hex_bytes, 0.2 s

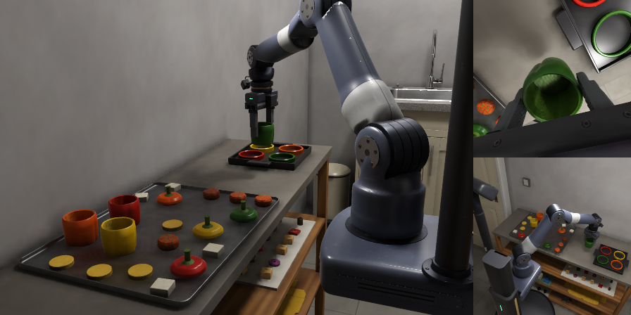R 70 313 1362, 0 100 -1, 62 1 78, 69. Base. Camera 461, -1 28 96, 100 3 0

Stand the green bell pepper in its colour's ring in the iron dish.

865A687F47F081A84764E800800800
